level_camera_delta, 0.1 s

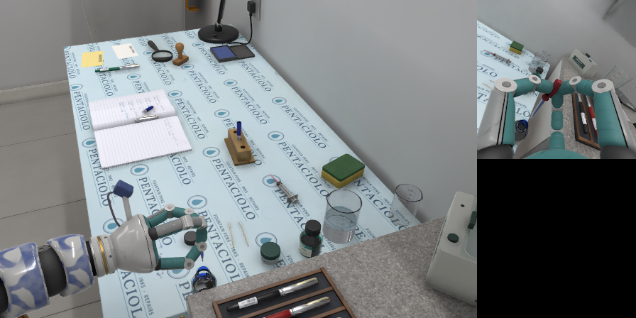R -51 525 496, 91 6 42, 42 -3 -91, 4, tips 0 -14 132, 8 5 131, -6 5 131. Camera 723, 0 62 79, 100 0 0

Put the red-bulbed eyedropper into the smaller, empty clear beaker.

R500500500500500500496t500506497i495496496m502494498
